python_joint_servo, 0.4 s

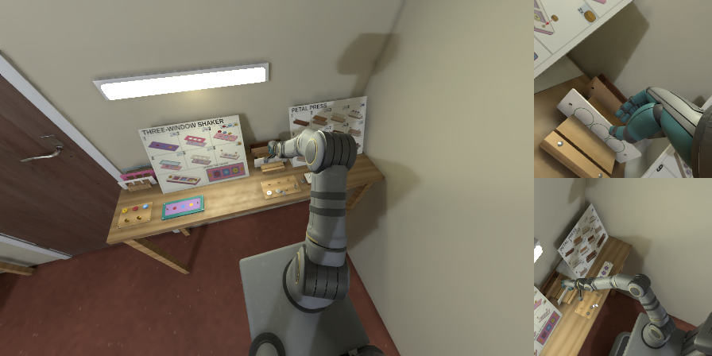R joints 22 42 16 98 -4 -8 -11, 631 -55 910, 24 0 -97, 97 0 24, 17, tips 13 24 104, 17 54 105, 4 54 105. Torso joints 578. Base. Camera 12 139 1543, 59 -16 -79, -26 -96 0
arm.servo_j([0.388, 0.728, 0.286, 1.704, -0.062, -0.142, -0.195])
arm.gripper.move(0.017)
arm.move_thumb(0.013, 0.024, 0.104)
arm.move_index(0.017, 0.054, 0.105)
arm.move_middle(0.004, 0.054, 0.105)
torso.move(0.578)
base.move(0.000, 0.000, 0.000)

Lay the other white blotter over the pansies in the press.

arm.servo_j([0.380, 0.779, 0.278, 1.674, -0.067, -0.163, -0.200])
arm.move_middle(0.003, 0.054, 0.105)
